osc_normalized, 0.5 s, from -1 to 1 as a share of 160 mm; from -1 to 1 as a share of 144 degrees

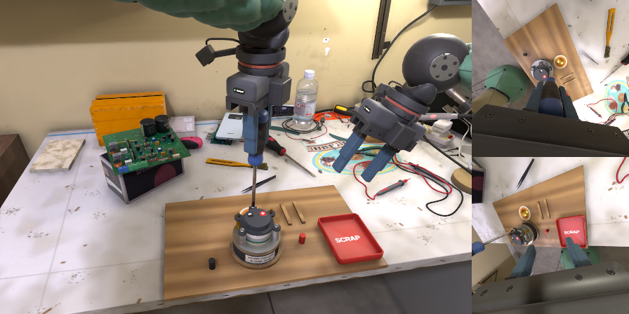R 627 -362 923, 15 39 -91, -33 -84 -42, 60. L 708 -199 991, 0 0 -100, 44 -90 0, 29. Camera 342 65 1261, 71 -43 -56, -52 -86 1

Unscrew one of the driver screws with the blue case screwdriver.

[0.000, -0.003, -0.001, 0.000, 0.000, 0.000, -0.08, 0.003, 0.000, 0.001, 0.000, -0.002, 0.247, 1.00]
